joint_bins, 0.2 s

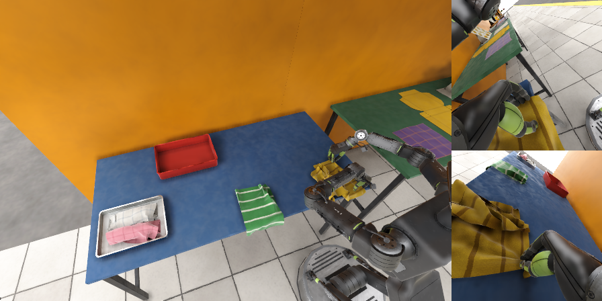R joints 71 39 -74 69 105 -63 -43, 564 -174 825, -10 5 -99, 41 91 1, 0, tips 14 38 125, 20 51 126, 5 53 126, -13 47 121, -27 49 110. L joints 70 5 -86 93 77 -55 -5, 348 -170 818, -7 -1 -100, 2 100 -1, 47, tips 15 -16 125, 21 -78 126, 4 -78 125, -13 -78 122, -28 -80 109. Torso joints 354. Base. Camera 45 803 1909, 61 -26 -74, -41 -91 -2

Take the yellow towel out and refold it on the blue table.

128 128 128 128 128 128 128 1 128 128 128 128 128 128 128 128 128 128 128 128 128 128 128 127 128 127 128 127 129 128 125 128 128 128 128 128 128 128 128 128 128 128 128 128 128 128 128 128 128 128
